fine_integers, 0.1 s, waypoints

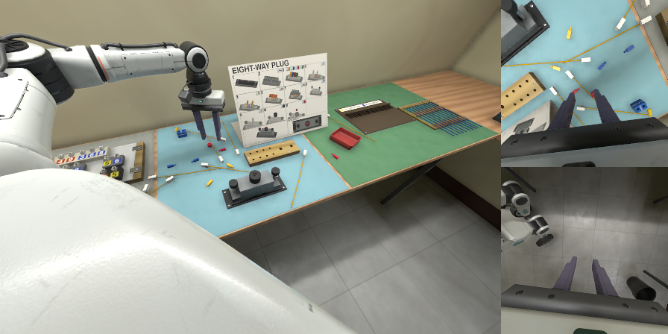R 360 -421 147, 0 0 -100, 74 -67 0, 38. L 482 425 80, 0 0 -100, -44 90 0, 47. Base. Head 31 50. Camera 136 40 486, 55 34 -76, 52 -85 0
36015,-42056,14691,28670,12807,35,3827,48160,42485,7983,7087,-30570,36,4664,0,0,0,5486,8697

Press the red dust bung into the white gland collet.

35948,-42102,14683,28651,12828,-31,3827,49250,45495,5483,7887,-30422,-61,4664,4,-5,-1,5471,8697
